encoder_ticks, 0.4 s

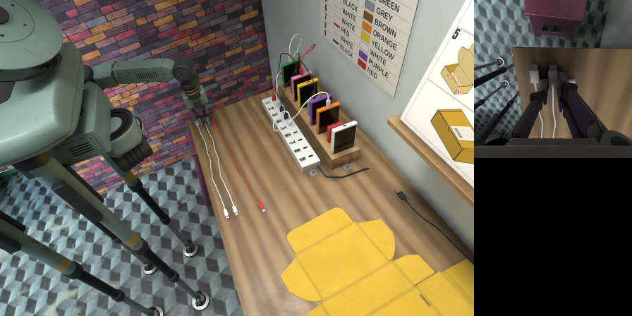R joints -114 102 85 135 78 85 -111, 462 242 20, 0 0 -100, 100 1 0, 15. Torso joints 596. Base. Camera 497 -696 798, 3 66 -75, 94 -28 -20
749,3204,3020,3580,2940,3016,783,15,596,0,0,2048

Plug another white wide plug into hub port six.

720,3239,2851,3547,2818,3088,817,12,596,0,0,2048
